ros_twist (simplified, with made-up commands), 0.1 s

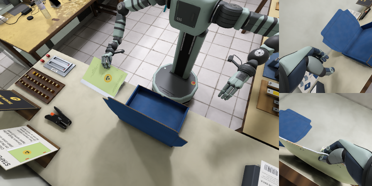R 589 -281 872, 68 56 -47, 53 5 85, 0, tips 14 31 106, 23 41 105, 4 46 107, -11 45 101. L 464 385 1024, 47 -6 -88, -88 10 -47, 31, tips 13 -17 104, 18 -61 105, 3 -61 105, -10 -62 102. Base. Camera 913 302 1606, -34 -34 -87, -61 79 -6

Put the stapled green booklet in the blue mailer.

right_twist: {linear: {x: 0.073, y: 0.005, z: 0.163}, angular: {x: -0.01, y: 0.29, z: -0.01}}
right_gripper: {position: 0.000}
right_thumb: {thumb_x: 0.000, thumb_y: 0.000, thumb_z: 0.000}
right_index: {index_x: 0.000, index_y: 0.000, index_z: 0.000}
right_middle: {middle_x: 0.000, middle_y: 0.000, middle_z: 0.000}
right_ring: {ring_x: 0.000, ring_y: 0.000, ring_z: 0.000}
left_twist: {linear: {x: 0.000, y: 0.000, z: 0.000}, angular: {x: 0.00, y: 0.00, z: 0.00}}
left_gripper: {position: 0.032}
left_thumb: {thumb_x: 0.000, thumb_y: 0.000, thumb_z: 0.000}
left_index: {index_x: 0.000, index_y: 0.000, index_z: 0.000}
left_middle: {middle_x: 0.000, middle_y: 0.000, middle_z: 0.000}
left_ring: {ring_x: 0.000, ring_y: 0.000, ring_z: 0.000}
cmd_vel: {linear: {x: 0.000, y: 0.000}, angular: {z: 0.00}}
